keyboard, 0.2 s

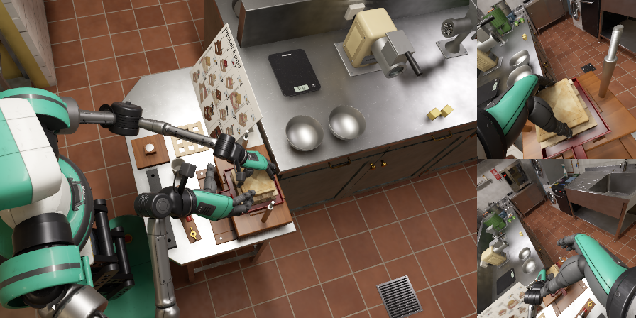R 60 889 352, 34 56 76, 84 18 -51, 96, tips 15 -12 123, 21 106 124, 4 106 125, -13 107 122, -28 104 102. L 170 1256 503, 7 97 -24, -96 0 -29, 96, tips 15 12 123, 21 -107 124, 4 -107 125, -12 -107 122, -28 -102 103. Base. Camera 1424, 8 90 42, 100 -9 0

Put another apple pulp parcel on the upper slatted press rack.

L> f4 x6 thumb 1 16 -1 index 0 -9 -2 middle 0 -5 0 ring -1 -3 0
